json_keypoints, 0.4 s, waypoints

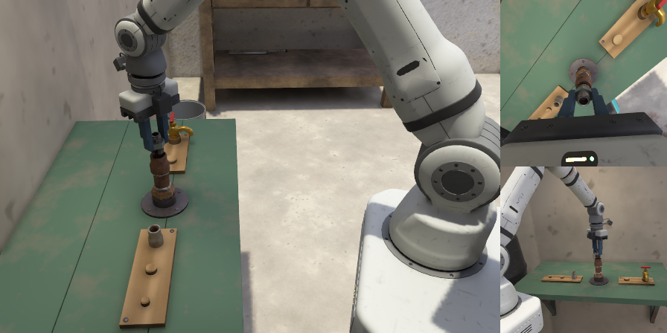R 607 -97 169, 0 0 -100, -38 -92 0, 30. Base. Camera 211 578 647, 22 -78 -58, -96 -28 1
{"arm": {"points": [607.5, -97.1, 288.7, 616.9, -74.4, 168.7, 597.9, -120.3, 168.8]}, "base": [0.0, 0.0, 0.000]}

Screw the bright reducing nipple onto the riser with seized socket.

{"arm": {"points": [608.0, -97.1, 278.6, 614.9, -80.4, 158.6, 600.8, -114.4, 158.7]}, "base": [0.0, 0.0, 0.001]}
